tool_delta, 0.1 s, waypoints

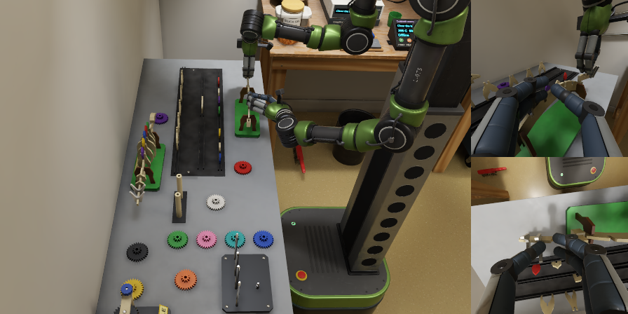R 95 980 1398, 1 100 -8, 0 -8 -100, 10, tips 0 -14 145, 12 13 147, -12 13 147. L 108 957 1220, -70 8 71, 71 17 68, 3, tips 0 11 146, 12 -10 147, -12 -10 147. Base. Camera 1945, 4 72 70, 100 -5 0

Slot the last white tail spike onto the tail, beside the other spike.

R500502494498500500502t500498501i500499500m500500500 L494501498501499500499t500500500i500500499m500501499 B500500500
